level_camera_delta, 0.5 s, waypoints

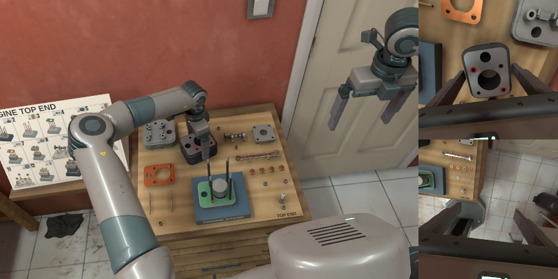R 351 634 506, 0 100 0, 99 0 12, 128. L -81 954 673, 0 100 0, -45 -1 89, 114. Base. Camera 1017, -3 81 59, 100 4 0

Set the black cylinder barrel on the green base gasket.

R500500500500500500500 L501489499499499499472 B500499500
